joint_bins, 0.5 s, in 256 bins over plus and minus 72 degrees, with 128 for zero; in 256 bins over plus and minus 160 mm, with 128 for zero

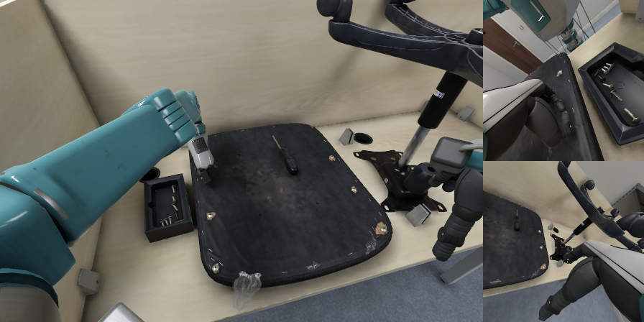R joints 116 33 -85 128 -106 96 -86, 426 -85 345, 0 0 -100, 100 0 0, 96, tips 15 -12 123, 21 106 124, 4 106 125. L joints 90 11 128 34 76 98 18, 503 387 66, 1 0 -100, 48 88 1, 0, tips 20 -35 105, 19 -57 107, 7 -44 67. Torso joints 286. Camera 146 43 596, 63 37 -69, 51 -86 0

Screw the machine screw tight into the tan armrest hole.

128 128 128 128 128 128 128 255 128 128 128 128 128 128 128 128 128 134 126 131 147 135 121 136 13 129 132 127 127 124 128 128 128 128 128
